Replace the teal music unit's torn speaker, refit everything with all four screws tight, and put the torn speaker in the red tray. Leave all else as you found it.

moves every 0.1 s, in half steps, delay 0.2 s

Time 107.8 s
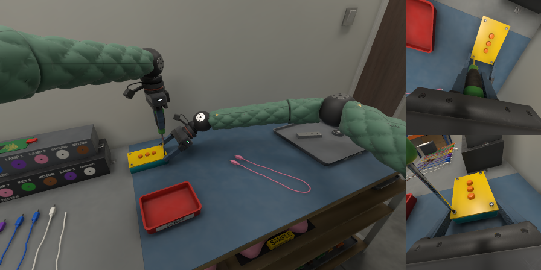C531 R450616410419547465460500592100e618571404 L456581402500600500454500589029e426508279

L499488494500604500500e488540516
L501490493500612500500e486542514
L499494492500614500500e485546516
L498498493500616500500
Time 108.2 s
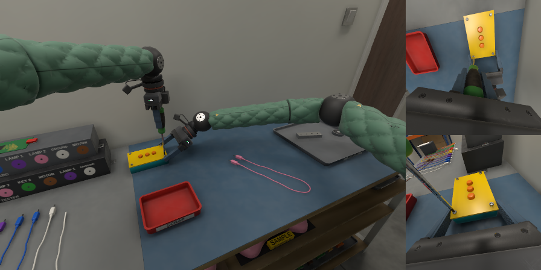C531 R450616410419547465460500592100e618571404 L457580402500600500509500600029e424511279

L498496496500616500500e488546518
L497498495500618500500e491542518
L495496496500618500500
L495498496500618500500e492542517
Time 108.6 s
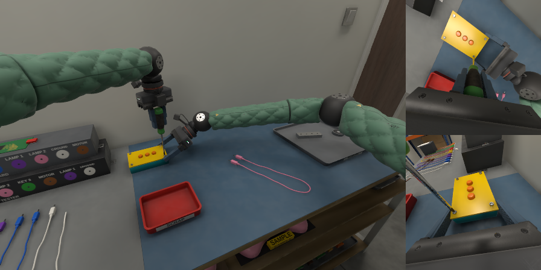C531 R450616410419547465460500592100e618571404 L456579401500600500579500561029e419519279

L497498498500618500500
L498496499500616500500e498536519
L498498499500616500500
L497496500500618500500e501534518
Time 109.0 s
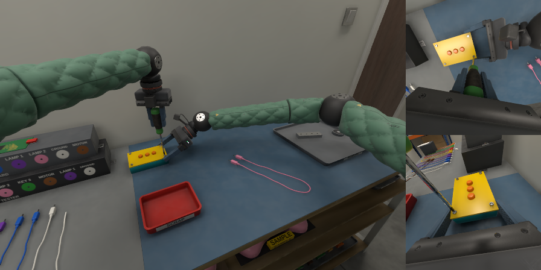C531 R450616410419547465460500592100e618570404 L455580401500600500598500481029e417525280

L497498500500618500500
L497496500500616500500e502528517
L497498500500618500500
L500494500502614501500e502532520
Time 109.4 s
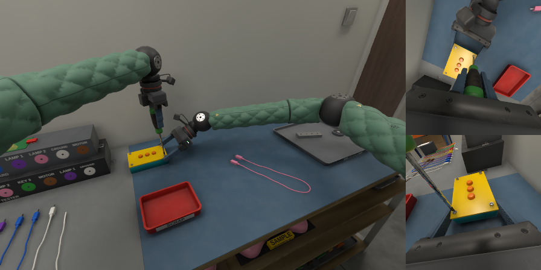C531 R450616410419547465460500592100e618571404 L455580402500600500551500414029e415530281

L502498501500618500500e503532518
L502498501500618500500
L502496501500616500500e505526517
L503498500500616500500
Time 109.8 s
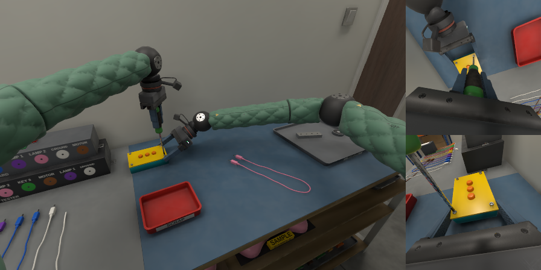C531 R450616410419547465460500592100e618571404 L455580402500600500471500404029e414534282

L503502500500616500500e505530519
L504510498500602500500
L502504497501524498500e504516511
L498502496500440500500
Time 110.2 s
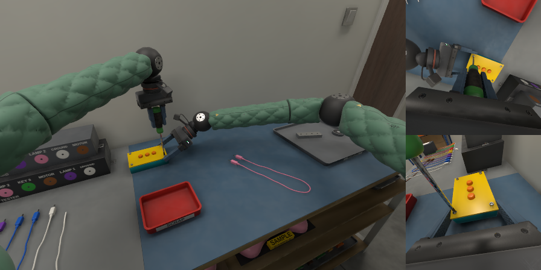C531 R450616410419547465460500592100e618571404 L455580403500600500414500448029e414538284

L495500496500394500500e506496505
L497500495500386500500
L497500495500384500500e508490506
L499500494500384500500
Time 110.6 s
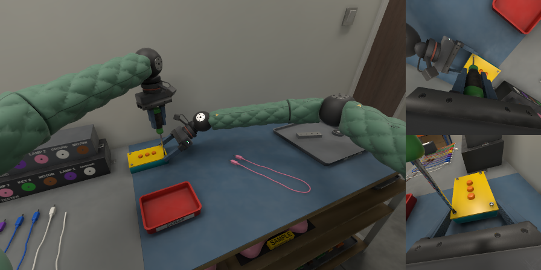C531 R450616410419547465460500592100e618571404 L455581403500600500434500425029e414538283

L499500494500384500500e509490507
L499500494500382500500
L499500494500384500500e511488509
L501500496500384500500
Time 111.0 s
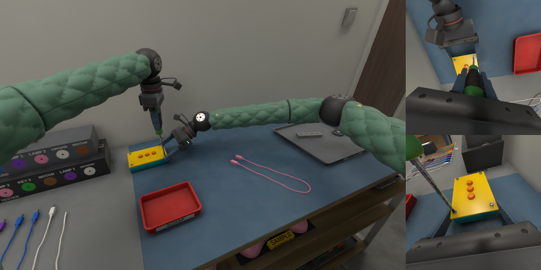C531 R450616410419547465460500592100e618571404 L455581402500600500500500400029e414534282

L502500494500384500500e513484510
L504500495500384500500
L504500495500384500500e514486511
L502500497500388500500
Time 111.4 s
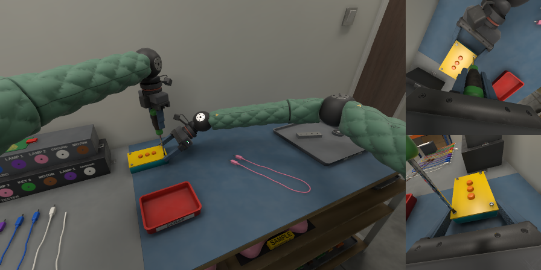C531 R450616410419547465460500592100e618571404 L455581401500600500574500432029e415530281

L502500497500384500500e516484512
L502500497500386500500
L504500498499386502500e520482516
L503500500500384500500
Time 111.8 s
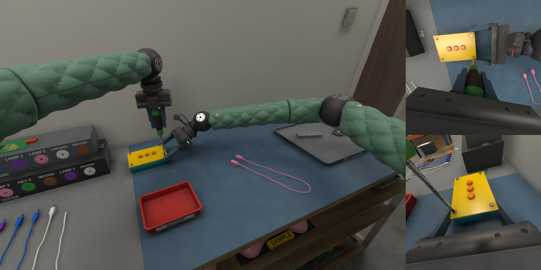C531 R450616410419547465460500592100e618571404 L456581401500600500598500518029e417524280

L503500500500386500500e522482515
L501500498500386500500
L501500498500386500500e522480515
L500500500500386500500
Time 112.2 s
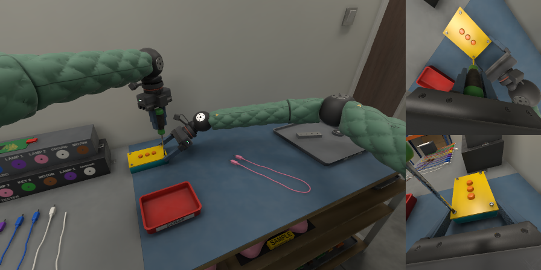C531 R450616410419547465460500592100e618571404 L456581402500600500552500585029e420518280

L500500500500384500500e526478518
L500500500499394502500
L498500499500430500500
L498500499500472500500
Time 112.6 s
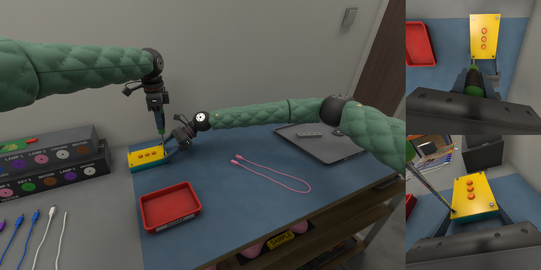C531 R450616410419547465460500592100e618571404 L457581402501600500474500597029e423512279

hold
L500500497
L500500497500506500500
L501494496500540500500e500520516
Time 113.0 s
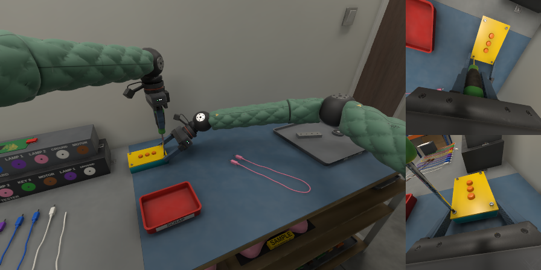C531 R450616410419547465460500592100e618571404 L456581402501600500454500589029e425510280

L502490494500576500500
L501488493500604500500e488538516
L498492493500612500500e486542514
L498494493500614500500e486544514
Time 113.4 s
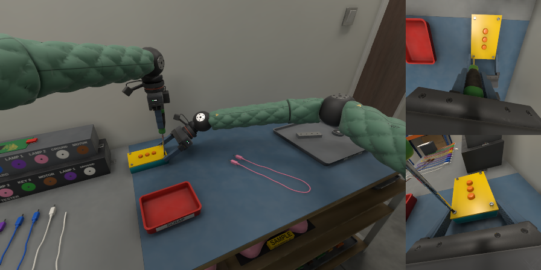C531 R450616410419547465460500592100e618571404 L457580402500600500488500599029e424511279

L498496493500618500500
L498496493500618500500e488544516
L497498495500616500500
L498496496500616500500e493540518
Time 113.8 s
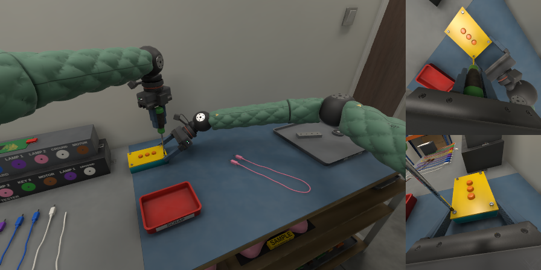C531 R450616410419547465460500592100e618571404 L456579401500600500565500576029e420518279

L495498496500616500500e495538516
L497496498500618500500
L496498499500618500500e496540517
L496498499500614500500
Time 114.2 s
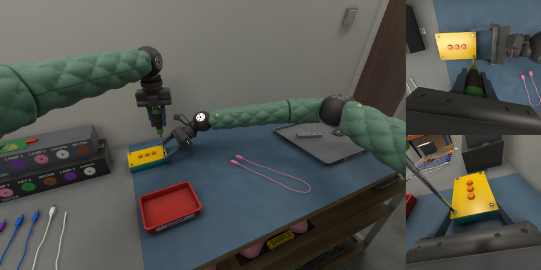C531 R450616410419547465460500592100e618571404 L456579401500600500600500502029e417523280

L497496500500616500500e499534517
L497496500500616500500
L499496502500618500500e502530517
L497500500500614500500
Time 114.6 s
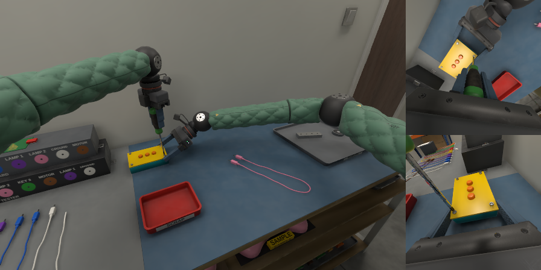C531 R450616410419547465460500592100e618571404 L455579401500600500568500427029e415529281

L499496502500614500500e503530518
L502498501500614500500
L502496501500618500500e507526521
L503498500500618500500
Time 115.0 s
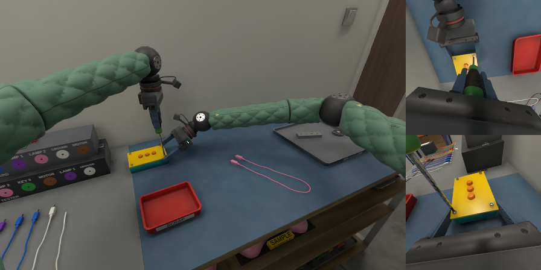C531 R450616410419547465460500592100e618571404 L455579402500600500493500400029e414534282

L503498500501618498500e505526517
L504504501501620498500
L503504500500600500500e504526514
L501506498500524500500
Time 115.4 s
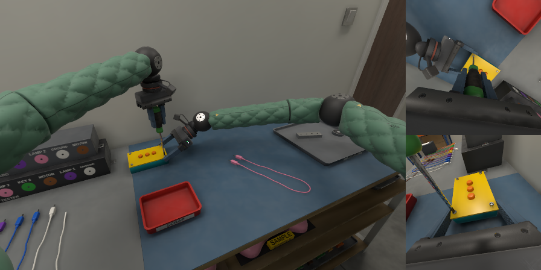C531 R450616410419547465460500592100e618571404 L455580403500600500420500440029e414538283

L498500496500440500500e507502511
L497500495500394500500
L497500495500384500500e506494505
L498500493500384500500
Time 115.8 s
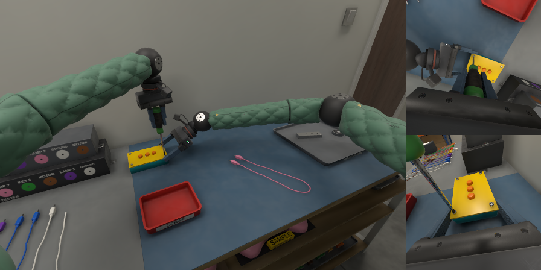C531 R450616410419547465460500592100e618571404 L455581403500600500420500441029e414539284

L499500494500384500500e508490506
L499500494500384500500
L499500494500384500500e509490507
L501500493500384500500
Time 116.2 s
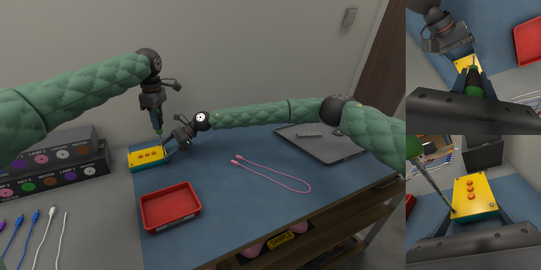C531 R450616410419547465460500592100e618571404 L455581402500600500490500401029e414536282

L502500494500384500500e511488506
L502500494500384500500
L502500494500384500500e513486510
L502500497500384500500
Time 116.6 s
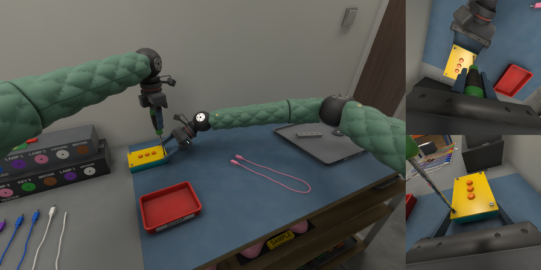C531 R450616410419547465460500592100e618571404 L455581401500600500566500425029e415532281

L502500497500384500500e514484511
L502500497500384500500
L502500497500384500500e517482511
L504500498500384500500
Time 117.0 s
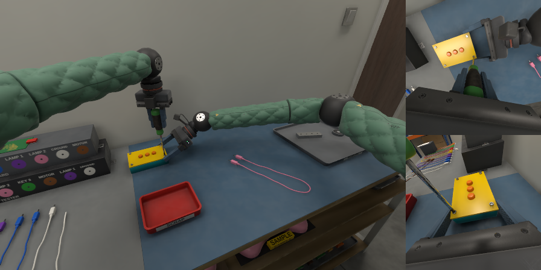C531 R450616410419547465460500592100e618571404 L456580401500600500600500498029e416527280

L503500500499384502500e522482515
L503500500499384502500
L503500500500384500500e522480515
L500500500500384500500
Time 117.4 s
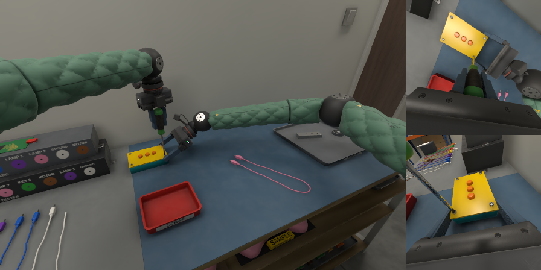C531 R450616410419547465460500592100e618571404 L456580401500600500569500572029e419521280

L500500500500386500500e523480516
L500500500500384500500
L500500500499392502500e525480517
L498500499499432502500
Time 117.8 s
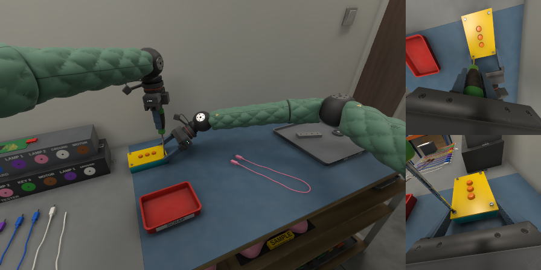C531 R450616410419547465460500592100e618571404 L457580402501600500493500600029e422515280

L498500499500472500500
L498500496500494500500
hold
hold
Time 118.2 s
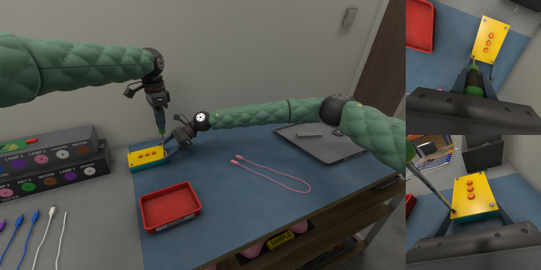C531 R450616410419547465460500592100e618571404 L457580402500600500454500589029e424510280

L501494496499540502500
L501490496499580502500e495532516
L501488493500606500500e490538515
L499490492500614500500e486542514
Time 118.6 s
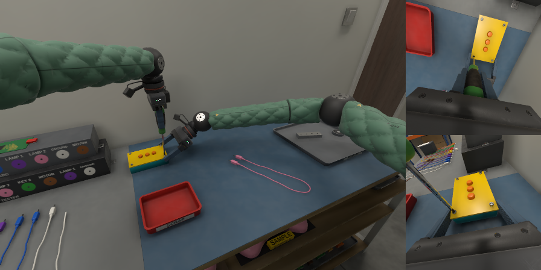C531 R450616410419547465460500592100e618571404 L457580402500600500470500595029e424511280

L498496493500616500500e485546516
L498496493500614500500
L498498493498618499500e489544514
L497496495500616500500
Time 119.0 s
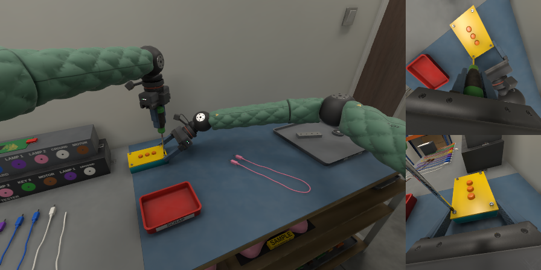C531 R450616410419547465460500592100e618571404 L457579401500600500548500588029e421516279

L495496496500618500500e493540515
L495498496500614500500
L495498496500616500500e496538517
L496498499500616500500
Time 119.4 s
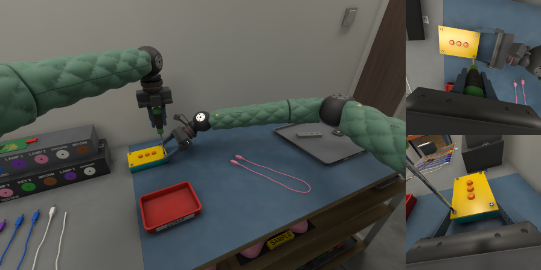C531 R450616410419547465460500592100e618571404 L456579401500600500597500523029e417523280

L496496499500618500500e499534520
L496498499500616500500
L497494500500618500500e502530520
L497498500500618500500
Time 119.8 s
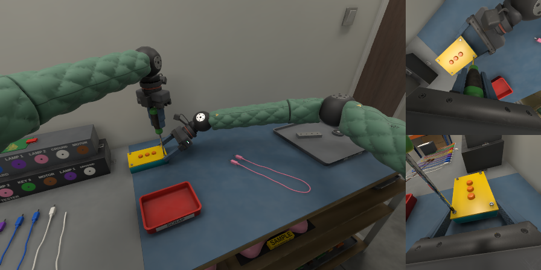C531 R450616410419547465460500592100e618571404 L455579401500600500582500443029e415529280

L499496502500614500500e503530518
L499498502500616500500
L500496503500616500500e505528517
L503498502500618500500
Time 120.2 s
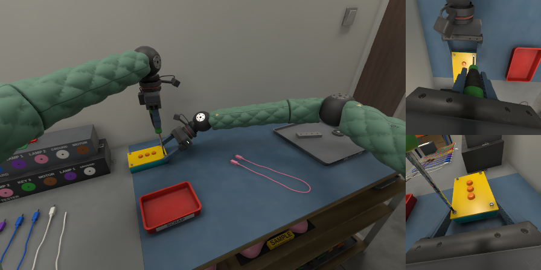C531 R450616410419547465460500592100e618571404 L454579402500600500513500401029e414534282

L503496502500618500500e506526518
L504500501500618500500
L503500500501616498500e505526517
L504508498501600498500
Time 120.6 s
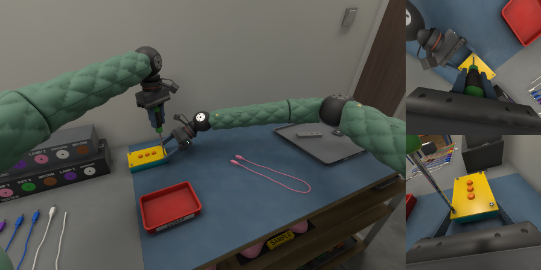C531 R450616410419547465460500592100e618571404 L455579403500600500434499425029e414538283

L501506498500524500500
L498502496500440500500e507502511
L495500496500396500500
L497500495500386500500e506494505
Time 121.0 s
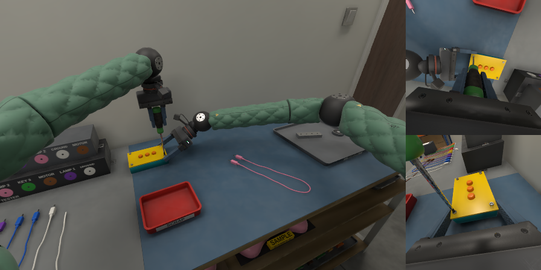C531 R450616410419547465460500592100e618571404 L455580403500600500410500456029e414541284

L498500493500384500500
L498500493502384501500e506490505
L498500493500384500500
L499500494500384500500e509488507
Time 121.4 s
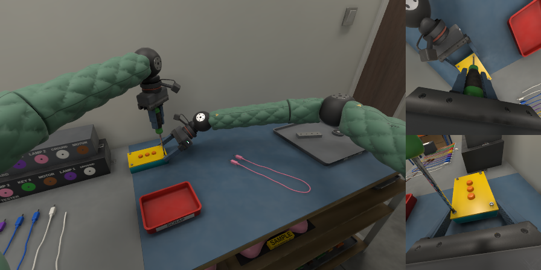C531 R450616410419547465460500592100e618571404 L455580402500600500469500405029e414538283

L501500493500384500500
L502500494500384500500e511486506
L502500494500384500500
L504500495500382500500e513486510
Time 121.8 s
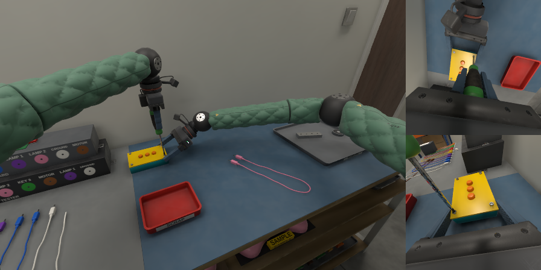C531 R450616410419547465460500592100e618571404 L455580401500600500549500413029e414533281

L504500495500384500500
L502500497500386500500e514486511
L502500497500388500500
L504500498500384500500e517484511
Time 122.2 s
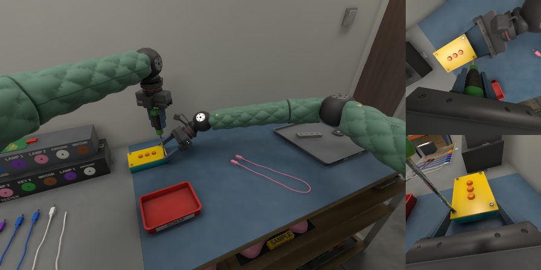C531 R450616410419547465460500592100e618571404 L456580401500600500597500478029e415529280

L504500498500382500500
L504500498500384500500e519482515
L503500500500386500500
L503500500500386500500e522480515
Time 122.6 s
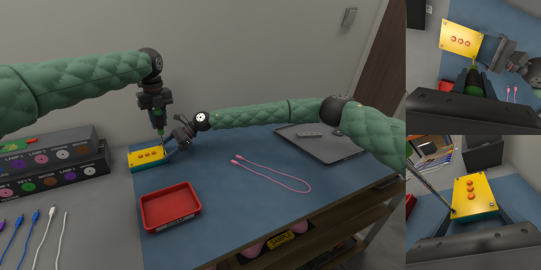C531 R450616410419547465460500592100e618571404 L456580401500600500582500557029e417523280

L502500501500384500500
L502500501500386500500e523482516
L499500502500386500500
L499500502500392500500e525480517
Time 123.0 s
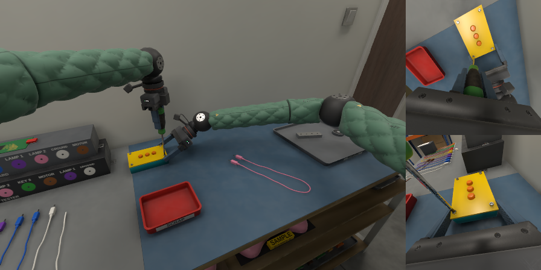C531 R450616410419547465460500592100e618571404 L457580402500600500514500599029e420517280

L498500499500428500500
hold
hold
hold
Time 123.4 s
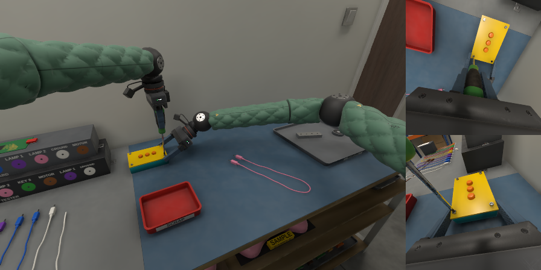C531 R450616410419547465460500592100e618571404 L457580402500600500454500589029e424511280

L501494496499540502500
L502490494499580502500e492534517
L501488493500604500500e488540516
L499490492500610497500e486542514
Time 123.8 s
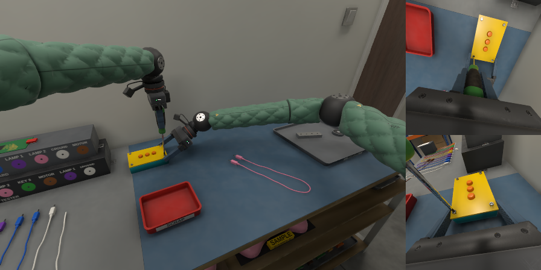C531 R450616410419547465460500592100e618571404 L457580402500600500471500596029e424512280

L499494492500616500500e486546514
L498498493500616500500e489544517
L498498493500618500500
L495496493500616500500e490542515
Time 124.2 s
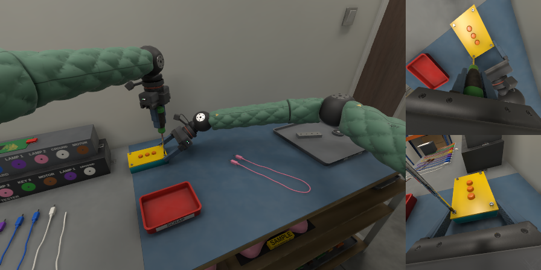C531 R450616410419547465460500592100e618571404 L457579401500600500538500593029e420517280

L494496495500616500500e493538515
L495496496500616500500e495538516
L495498496500618500500e495540516
L496498499500618500500
